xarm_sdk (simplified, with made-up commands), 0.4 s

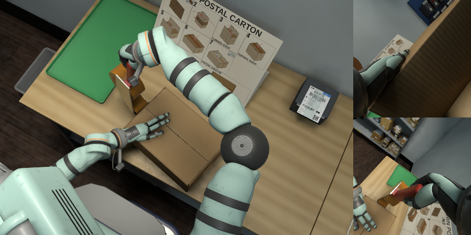R 449 147 353, -5 -10 -99, 25 96 -11, 18, tips 13 27 103, 18 57 106, 4 57 105. L 393 79 66, 39 -20 -90, -80 41 -44, 25, tips 45 -87 62, 22 -120 81, 4 -129 86. Base. Camera 93 -176 1245, 31 17 -94, 50 -87 1
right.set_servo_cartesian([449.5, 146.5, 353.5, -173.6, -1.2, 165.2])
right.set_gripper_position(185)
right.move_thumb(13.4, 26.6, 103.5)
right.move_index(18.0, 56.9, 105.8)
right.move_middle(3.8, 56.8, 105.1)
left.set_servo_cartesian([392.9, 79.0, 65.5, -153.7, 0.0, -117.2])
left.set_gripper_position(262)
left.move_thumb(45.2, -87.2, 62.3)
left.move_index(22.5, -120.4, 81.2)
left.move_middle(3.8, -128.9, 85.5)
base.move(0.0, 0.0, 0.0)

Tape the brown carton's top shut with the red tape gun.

right.set_servo_cartesian([441.9, 108.7, 367.2, -183.4, -1.9, 165.6])
right.set_gripper_position(24)
right.move_thumb(14.2, 47.0, 95.6)
right.move_index(16.8, 35.1, 97.9)
right.move_middle(3.8, 43.0, 100.0)
left.set_servo_cartesian([392.8, 80.8, 56.2, -155.8, 0.3, -117.3])
left.set_gripper_position(106)
left.move_thumb(43.3, -87.4, 62.8)
left.move_index(22.0, -115.4, 86.9)
left.move_middle(2.9, -116.9, 96.5)
base.move(0.1, 0.1, 0.0)
